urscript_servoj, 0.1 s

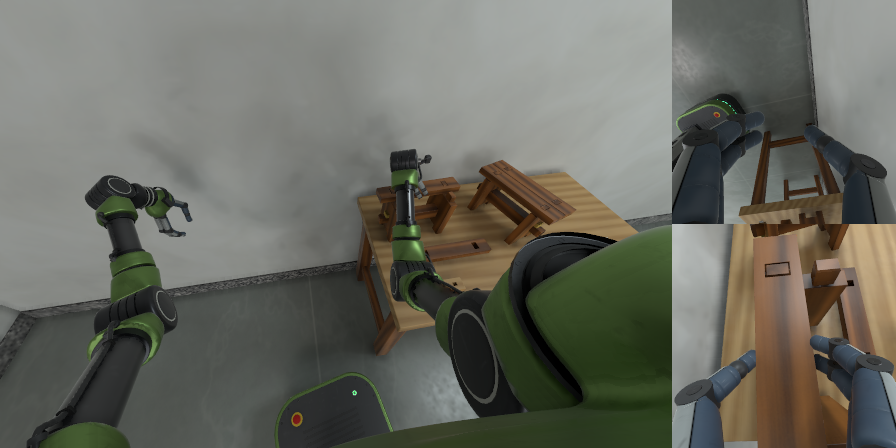R joints 22 30 88 -18 -71 152, 636 -556 959, -10 -57 -82, -99 15 1, 53, tips 0 -34 145, 12 35 146, -12 35 146. L joints 12 48 59 33 -78 144, 766 289 939, -4 -15 -99, 88 -47 4, 44, tips 0 31 146, 12 -29 147, -12 -31 147. Torso joints 578. Base. Camera 107 -27 1578, 59 -22 -78, -35 -94 0
servoj([0.3757, 0.5282, 1.5389, -0.3065, -1.2333, 2.6570]) # right
rq_move(148) # right
set_thumb([0.000, -0.034, 0.145]) # right
set_index([0.012, 0.035, 0.146]) # right
set_middle([-0.012, 0.035, 0.146]) # right
servoj([0.2139, 0.8351, 1.0301, 0.5688, -1.3602, 2.5118]) # left
rq_move(167) # left
set_thumb([0.000, 0.031, 0.146]) # left
set_index([0.012, -0.029, 0.147]) # left
set_middle([-0.012, -0.031, 0.147]) # left
set_torso([0.578])
set_base([0.000, 0.000, 0.0000])

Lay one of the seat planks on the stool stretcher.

servoj([0.3747, 0.5295, 1.5358, -0.3069, -1.2336, 2.6581]) # right
rq_move(146) # right
set_thumb([0.000, -0.036, 0.145]) # right
set_index([0.012, 0.037, 0.146]) # right
set_middle([-0.012, 0.037, 0.146]) # right
servoj([0.2137, 0.8365, 1.0272, 0.5687, -1.3590, 2.5113]) # left
rq_move(166) # left
set_middle([-0.012, -0.030, 0.147]) # left
set_base([0.000, 0.000, -0.0001])
